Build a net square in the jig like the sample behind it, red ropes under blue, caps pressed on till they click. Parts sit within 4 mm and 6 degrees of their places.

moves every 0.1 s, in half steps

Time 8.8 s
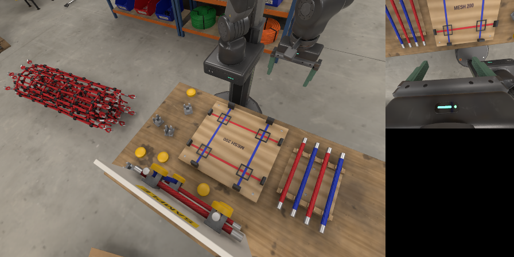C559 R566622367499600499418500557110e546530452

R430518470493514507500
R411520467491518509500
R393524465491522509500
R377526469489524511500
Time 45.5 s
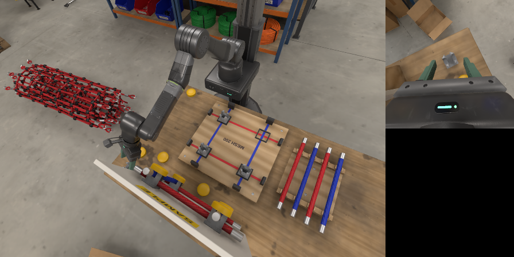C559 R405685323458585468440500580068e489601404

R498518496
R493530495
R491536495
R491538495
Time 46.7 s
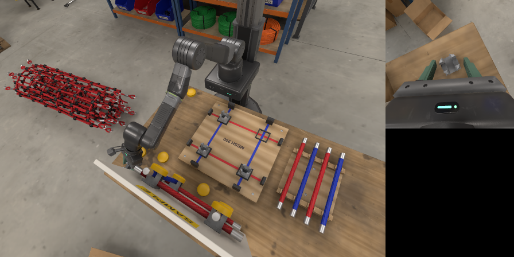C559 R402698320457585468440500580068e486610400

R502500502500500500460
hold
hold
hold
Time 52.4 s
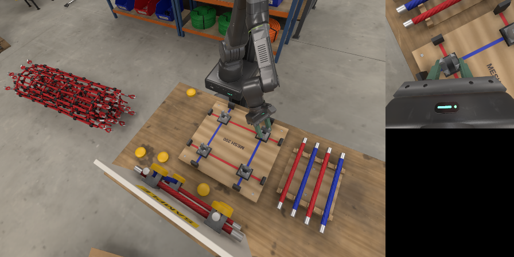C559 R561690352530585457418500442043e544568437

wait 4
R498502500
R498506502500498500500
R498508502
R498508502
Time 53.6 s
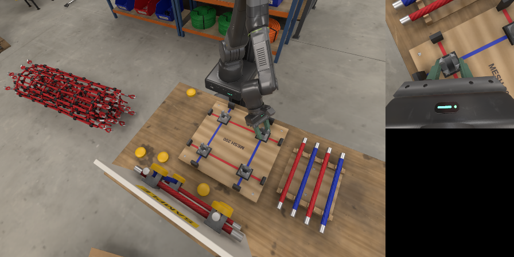C559 R560693352531585457419500442043e544569434

hold
hold
hold
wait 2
R499484504
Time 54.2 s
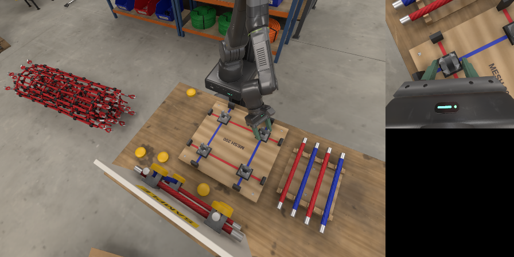C559 R560693352531585457419500442060e544569434

R495466507
R493446511
R493436511
R500440502500504500500
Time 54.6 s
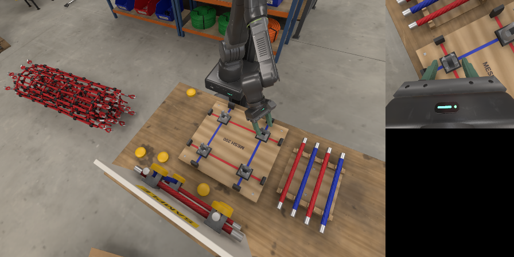C559 R559683354531585457419500442060e542565444

R510452487500508500478
R524468469500516500500
R535484455500526500500
R543494444500532500500
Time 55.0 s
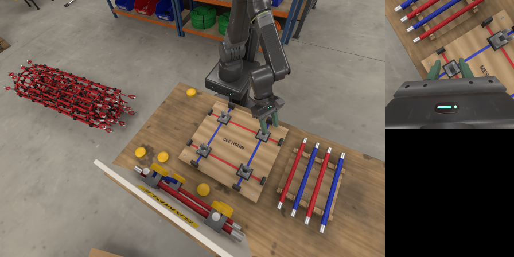C559 R564676348525585454412500452038e544565445

R547498440500536500500
R549498439500538498500
R549498439498538498500
R547498440498536500500
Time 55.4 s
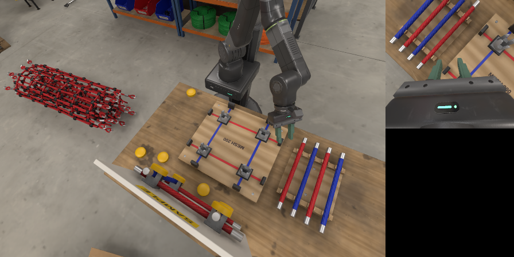C559 R575676334511585449402500478038e553570436

R545500440500536500500
R545500440500538498500
R545500442500538498500
R545504442500536500500
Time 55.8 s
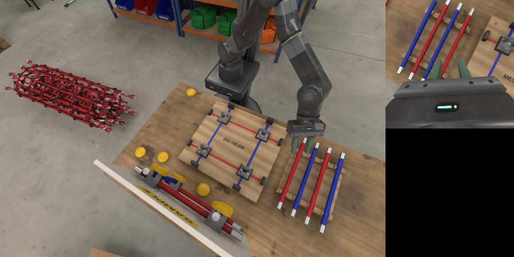C559 R586676320497586449400500506038e563577425

R545512442500536500500
R545520444498536498500
R544524446498536498500
R540530453500534500500
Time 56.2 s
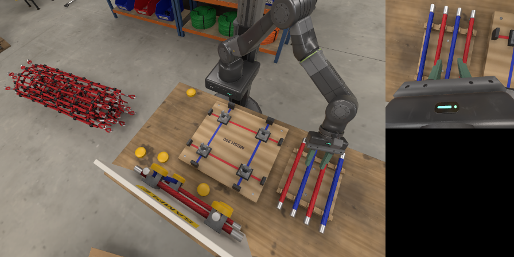C559 R596680308483586451406500534038e574590413

R535534457500530500500
R526528467500524500500
R517520478500518498500
R511512489498512498500
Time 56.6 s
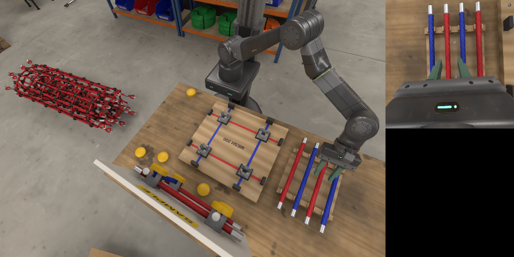C559 R602687300474586456414500551038e582603404

R505504495498506500500
R502500500
hold
hold
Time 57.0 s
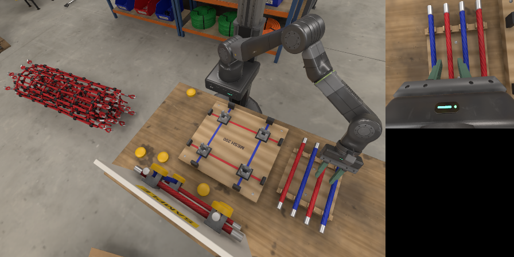C559 R603688299472586456416500554038e584605403

hold
R498510498
R497522494
R495532493
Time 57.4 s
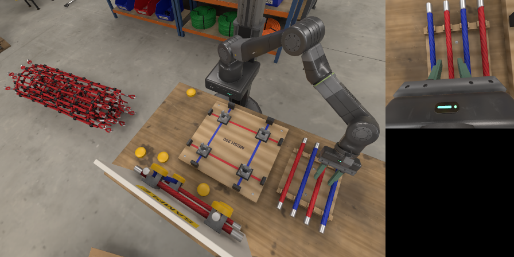C559 R603691298473586456416500554038e584607402

R493536493
R493532495
R496520497
R498508498
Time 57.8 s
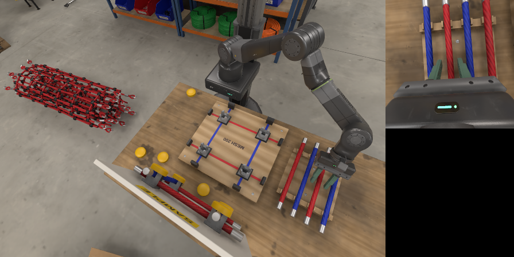C559 R602697296473586456416500554038e584610399

hold
R498498502
R498498502500500500462
hold
hold
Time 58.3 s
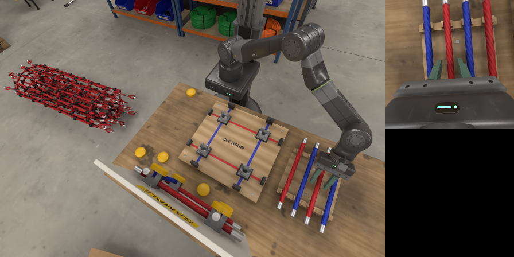C559 R602698296473586456416500554036e584610399

hold
hold
hold
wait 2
R498484502
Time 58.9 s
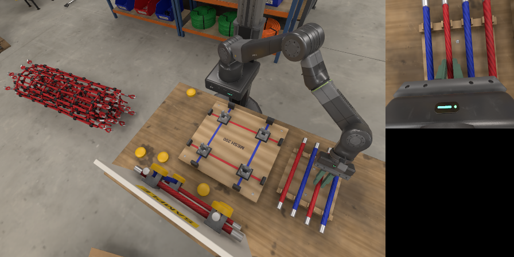C559 R602698296472586456416500554014e584610399

R498466502
R500450502502490500500
R500440502502480500500
R489434505500474500500
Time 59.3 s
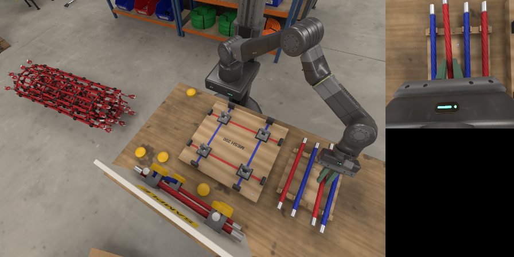C559 R602688296476586455412500547014e582605401

R473438509498470500500
R453452514500468500500
R438472520500468500500
R426488523500466500500
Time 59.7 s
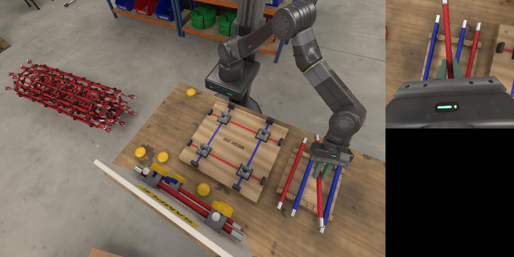C559 R592679299487586450403500524014e572593408

R421494526500464500500
R419496526500464500500
R421498526500464500500
R421498526500464500500
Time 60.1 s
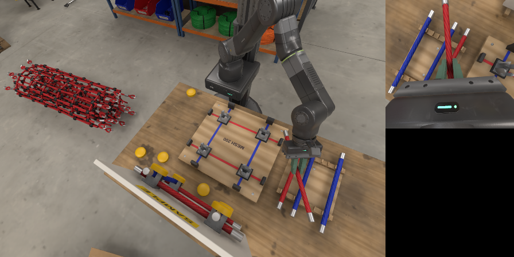C559 R575678304502586449400500496014e559583414

R419496526502464500500
R419496528502464500500
R419498528500464502500
R419498528500462502500
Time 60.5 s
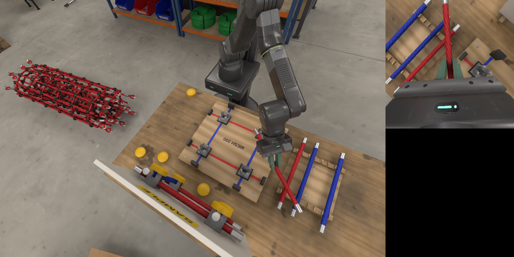C559 R557678309516586451405500469014e547578417

R419498528500462500500
R421496528500462500500
R419496530500464502500
R419498530500464500500
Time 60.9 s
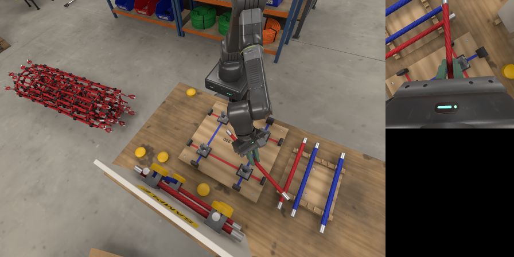C559 R539678315529586458417500444014e536577418

R419498530500462500500
R419498528500462500500
R421498528500464500500
R433502527500470502500
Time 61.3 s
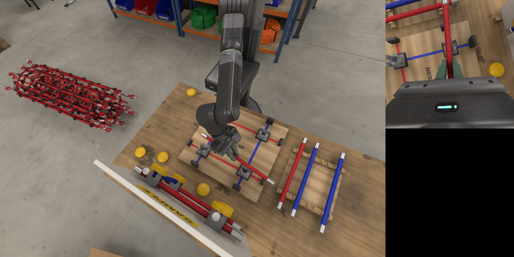C559 R521678321540586468437501423014e525579416

R446510521500476502500
R466520514500486500500
R483528508
R495522505
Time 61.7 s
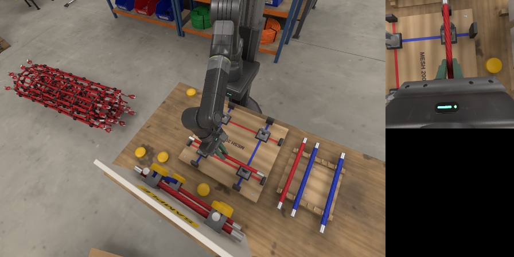C559 R513683324543586473446501416014e520582413

R498510502
R500504502
R500500502
hold
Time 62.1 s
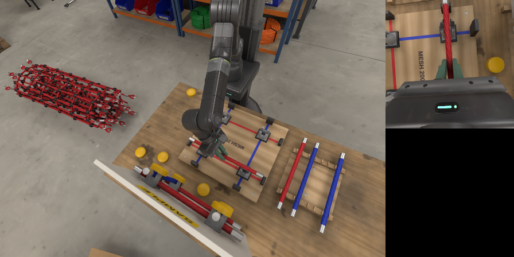C559 R513684324543586473446501416014e519582412

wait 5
R502500502
R502506502500498500500
R500516502
R500524502
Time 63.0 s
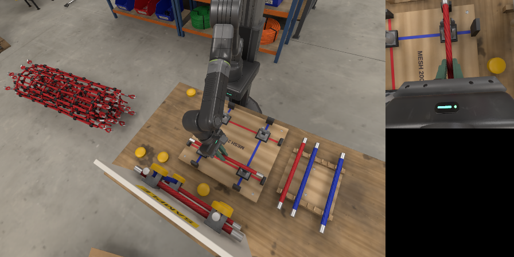C559 R513686324543586473447501415014e519583411

R500532502
R500534502
R498528502
R499520504498500500518
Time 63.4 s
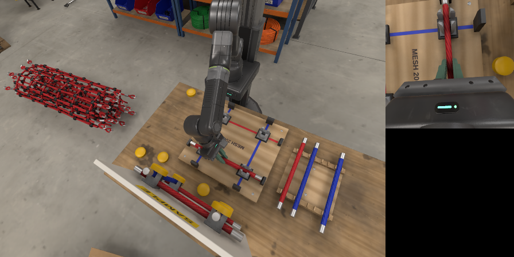C559 R513694324543586474447501415014e518586408

R500508504
R500500502500500500500
hold
hold
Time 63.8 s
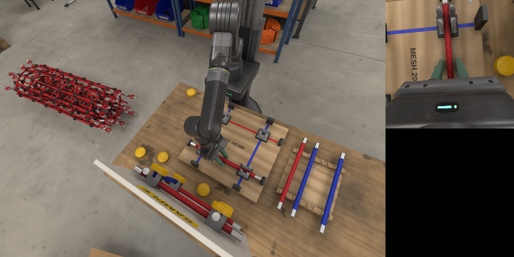C559 R513695324543586473447500415032e518586407

hold
hold
hold
R497482504
R493464507
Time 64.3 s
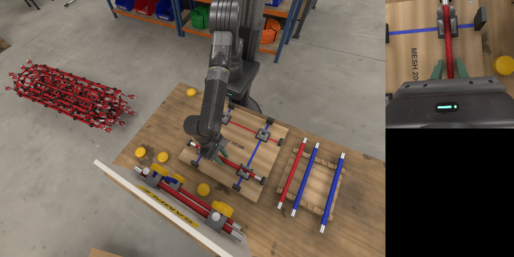C559 R512693325543586473447500415032e518586408

R491444509
R493434509500502500500
R505440505500506500500
R520456501500510500506
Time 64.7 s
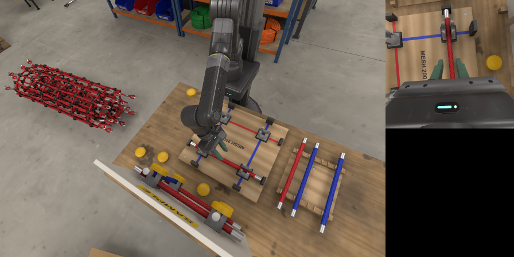C559 R513680326542586472444500417032e520581415

R538474495500520500500
R549486490500530500500
R557494489500536500500
R561496488500538500500
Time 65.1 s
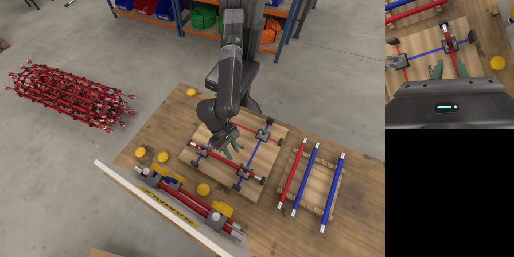C559 R524678323535586463426501433032e527577419

R563498488500538502500
R561498488500536502500
R561500488500536500500
R559498489502538500500
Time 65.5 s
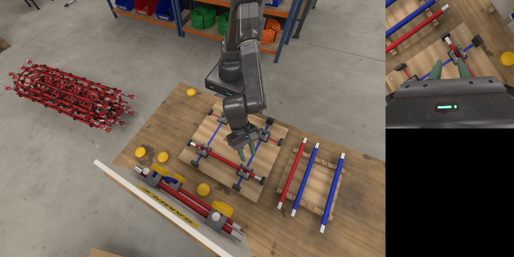C559 R537678320522587456410500456038e536575422

R561496490502538500500
R561498490500538500500
R559498491500540500500
R559500491500540500500
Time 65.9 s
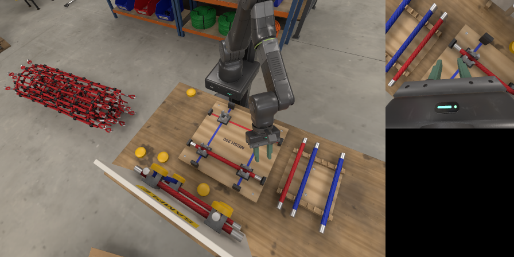C559 R551678317508587452401500484038e545575423

R559502491500538500500
R559504491502538500500
R557506491500538500500
R558510493500538500500
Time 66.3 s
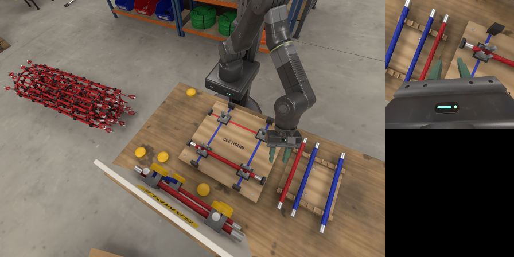C559 R564679315493588453401499513038e555578420

R558516493500540498500
R556520493500540498500
R554522493500536498500
R550524494502534500500
